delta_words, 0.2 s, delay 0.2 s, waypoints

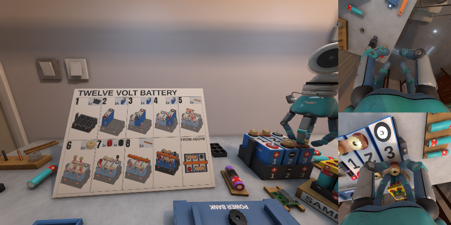R 395 158 302, 0 100 0, 50 0 -86, 30, tips 0 -22 123, 22 0 123, 0 22 123, -22 0 123. L -375 -3 58, 0 100 0, 95 0 -31, 31, tips 0 23 123, 23 0 123, 0 -22 123, -23 0 123. Base. Head -20 14. Camera 281, 0 25 97, 100 0 0

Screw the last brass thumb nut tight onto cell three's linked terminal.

R right 0 cw 3 close 8t500504500i496500500m500495500r505500500 L right 0 tipaway 0 close 1t500499500i499500500m500500500r501500500 B500500500 E503500
